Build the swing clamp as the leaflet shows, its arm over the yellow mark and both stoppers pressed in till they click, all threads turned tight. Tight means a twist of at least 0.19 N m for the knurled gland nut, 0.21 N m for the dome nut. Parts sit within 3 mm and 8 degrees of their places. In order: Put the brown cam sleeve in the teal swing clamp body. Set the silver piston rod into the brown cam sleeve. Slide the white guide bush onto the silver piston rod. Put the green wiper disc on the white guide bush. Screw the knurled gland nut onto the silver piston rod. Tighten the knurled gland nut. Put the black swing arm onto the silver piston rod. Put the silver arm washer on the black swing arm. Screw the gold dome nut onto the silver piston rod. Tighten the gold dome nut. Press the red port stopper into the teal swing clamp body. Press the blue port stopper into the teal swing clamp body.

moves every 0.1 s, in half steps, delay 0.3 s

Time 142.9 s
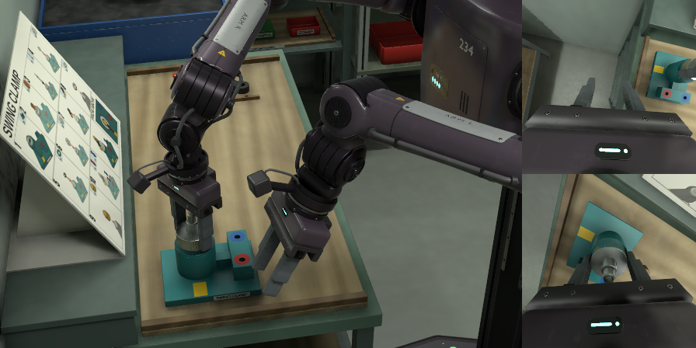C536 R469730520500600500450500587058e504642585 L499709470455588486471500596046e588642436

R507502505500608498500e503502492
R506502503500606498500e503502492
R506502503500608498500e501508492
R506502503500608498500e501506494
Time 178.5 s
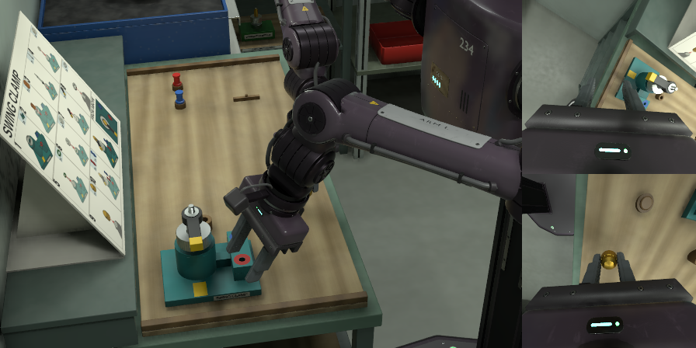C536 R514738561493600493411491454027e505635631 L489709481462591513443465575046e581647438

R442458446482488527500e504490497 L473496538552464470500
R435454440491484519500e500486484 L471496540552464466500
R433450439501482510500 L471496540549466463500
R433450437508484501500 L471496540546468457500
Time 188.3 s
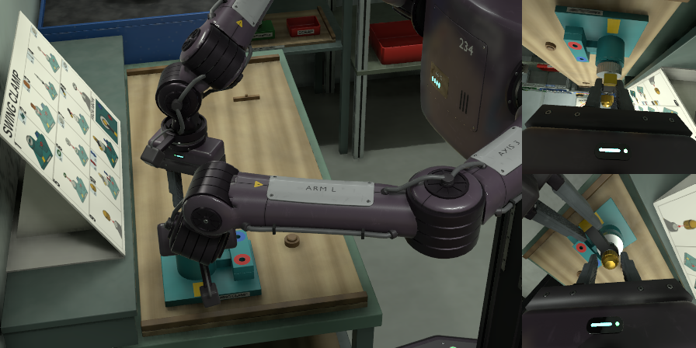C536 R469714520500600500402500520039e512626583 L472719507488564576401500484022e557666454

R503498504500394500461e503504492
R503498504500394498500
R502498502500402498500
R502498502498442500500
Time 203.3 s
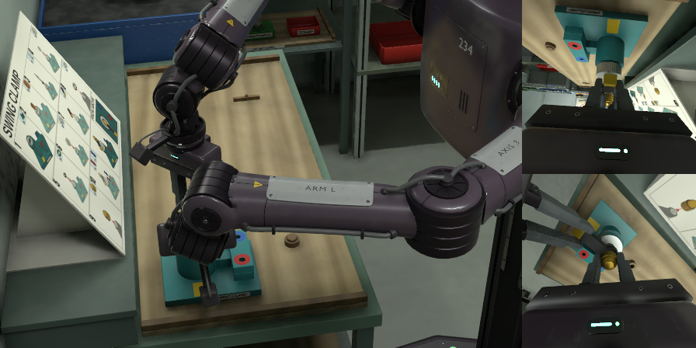C536 R469715520500600500433500574027e509631584 L471719507488564576401500484022e557666454

R505500503500606500500e499508492
R505500503500608498500e499510492
R504500501500608498500e503506490
R504500501500608500500e503506490
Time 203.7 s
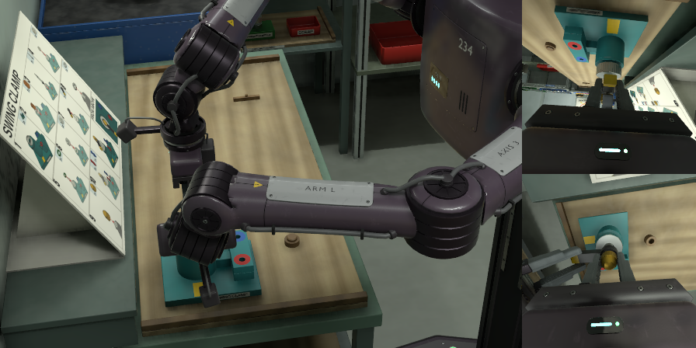C536 R469715520499600500508500600027e509631584 L471719508488564576401500484022e557666454

R504500501500608500500e501508492
R504500501500606500500e499510492
R504500501500606500500e501506492
R502500502500608500500e503504492
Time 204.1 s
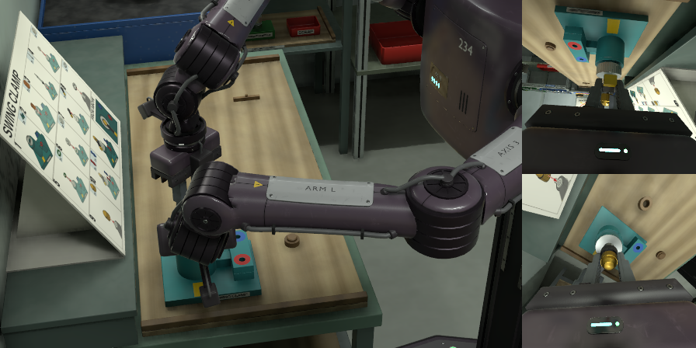C536 R469715520500600500579500562027e509631584 L471719508488564576401500484022e557666454

R502500502500608500500e503506490
R503500504498608498500e499508492
R503500504498608500500e499506494
R503500504500608500500e501506492
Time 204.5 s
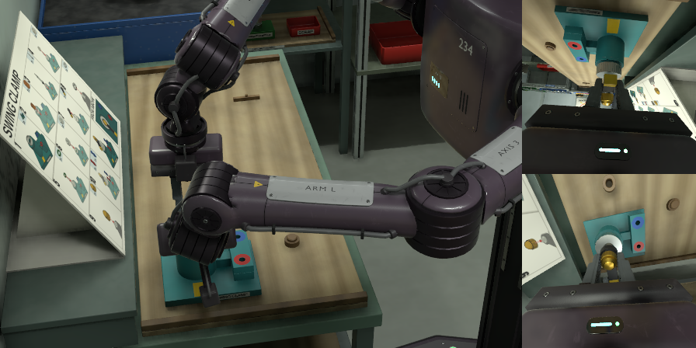C536 R469715520499600501599501485027e509631584 L471719508488564576401500484022e557666454

R502500502500608500512e499512490
R502500502500608500500
R503500504498600498500
R503500504498562498500
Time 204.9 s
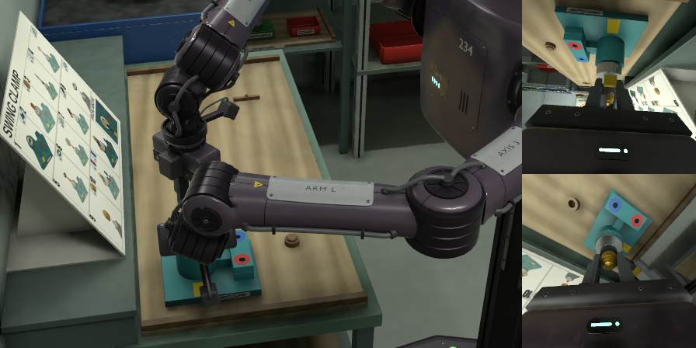C536 R469715520500600500564501423027e509631584 L471719507488564576401500484022e557666454

hold
hold
hold
R503500504500500500500
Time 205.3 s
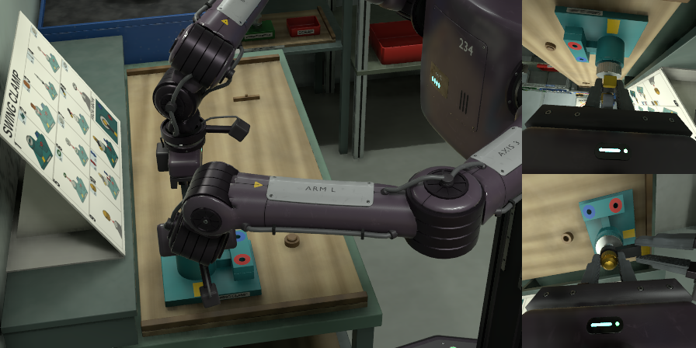C536 R469715520500600500501500400039e507635584 L471719508488564576401500484022e557666454

R503500504
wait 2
R503498504500456500500e509490491
R503498504500414500500
R502496502500402500500
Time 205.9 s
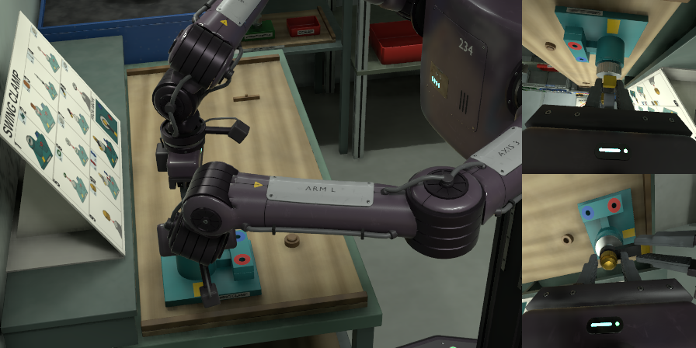C536 R469716520501600500500500400039e507635584 L471719507488564576401500484022e557666454

R504498501500400500500e515482490
R503498504498400500500
R503500504498400500500
R503500504500400500500
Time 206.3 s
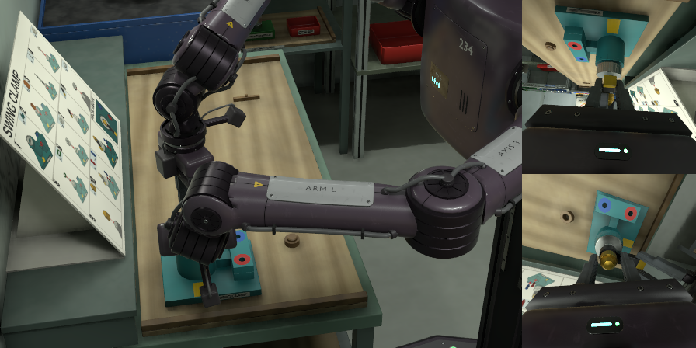C536 R469715520500600501565500424039e510630583 L471719507488564576401500484022e557666454

R503498504500400500500e507496489
R502498502500400500500e501504494
R503498504500400500500e499506494
R503500504500400500500e501506494
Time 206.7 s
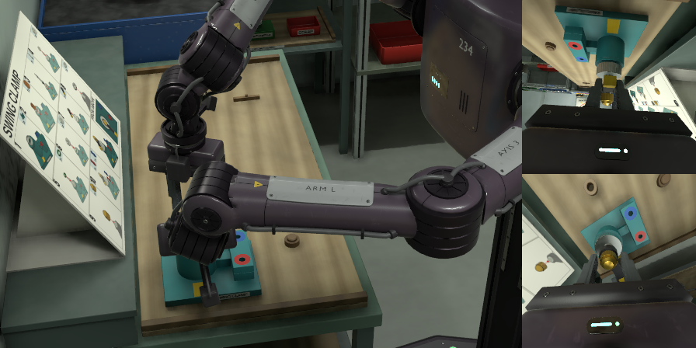C536 R469716520500600500598500482039e511627583 L471719508488564576401500484022e557666454

R503500504498400500500e499506494
R502498502498400500500e499508494
R503496504500400500500e501506492
R503498504500398502500e501504492
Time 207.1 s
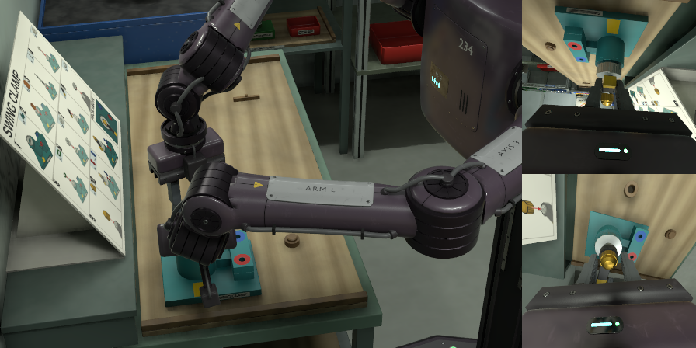C536 R469716520500600500583500555039e511627583 L471719507488564576401500484022e557666454

R502500502498400500500e499504494
R502500502500400500500e501506492
R501498504500400500500e501506492
R503498504500400500500e501506492
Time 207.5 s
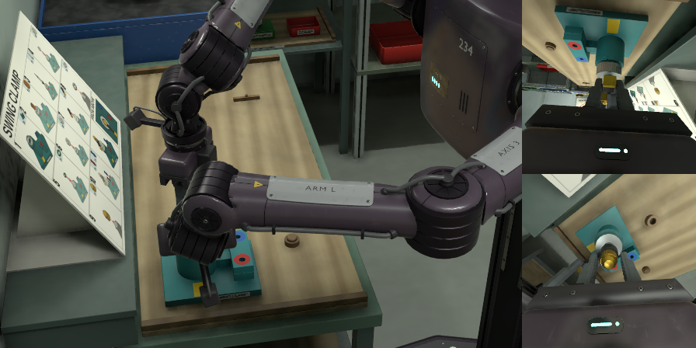C536 R469715520500600500512500599039e511627583 L471719507488564576401500484022e557666454

R503498504500400500500e499508494
R503500504500400500500e499508494
R503500504498400500500e499506492
R502498502498398500500e501504492
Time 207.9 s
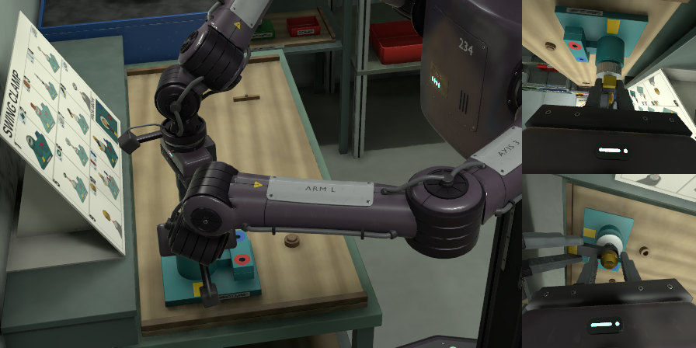C536 R469715520500600500447500585039e512626583 L471719507488564576401500484022e557666454

R503498504500398500500e503504490
R503498504500400500500e503504490
R502498502500400500500e499510492
R502498502500400500500e499508492
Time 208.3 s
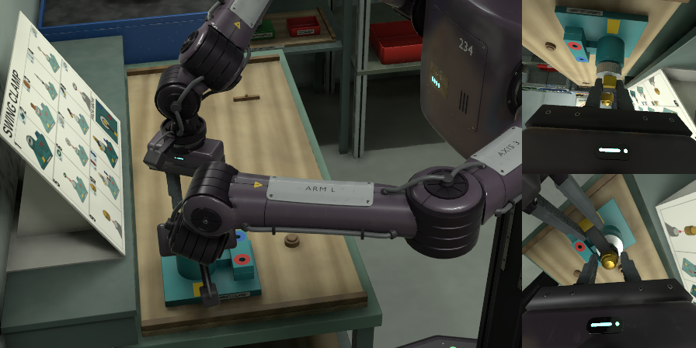C536 R469715520500600500401500514039e512626583 L471719507488564576401500484022e557666454

R503500504500400500461
R503500504500400500500
R503498504500408500500
R503498504500444500500
